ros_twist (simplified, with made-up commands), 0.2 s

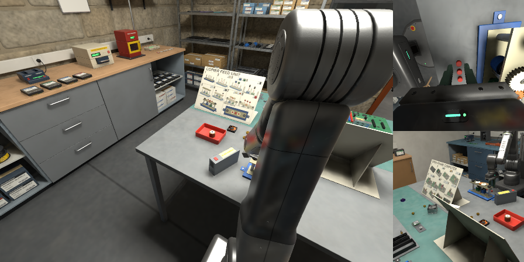R 369 42 42, 1 0 -100, 100 0 1, 28. Base. Camera -96 46 625, 67 42 -60, 53 -85 0

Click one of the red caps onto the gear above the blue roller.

twist: {linear: {x: 0.003, y: 0.002, z: -0.073}, angular: {x: 0.00, y: 0.00, z: 0.00}}
gripper: {position: 0.028}
cmd_vel: {linear: {x: 0.000, y: 0.000}, angular: {z: 0.00}}
